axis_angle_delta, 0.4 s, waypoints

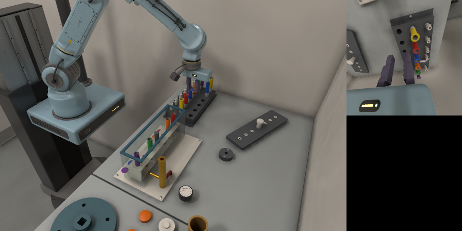R 531 196 973, 0 -1 -100, -100 0 0, 22. Camera 857 -538 1464, -38 69 -62, 88 48 0

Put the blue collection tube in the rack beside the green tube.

position: 0.5 15.4 -1.9; rotation: 0.32 -0.89 0.33 0.1
